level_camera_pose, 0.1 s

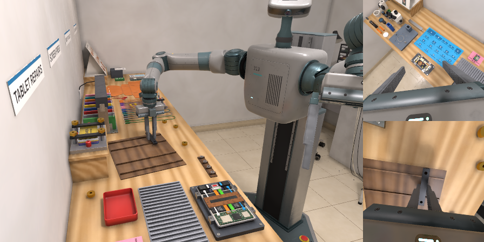R -147 586 1198, 0 100 0, 91 0 41, 21. L 294 258 394, -19 88 -44, -91 0 41, 128. Base. Camera 1361, 0 39 92, 100 -1 0
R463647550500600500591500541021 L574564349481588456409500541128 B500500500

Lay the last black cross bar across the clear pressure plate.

R463646550500600500591500541012 L573564349
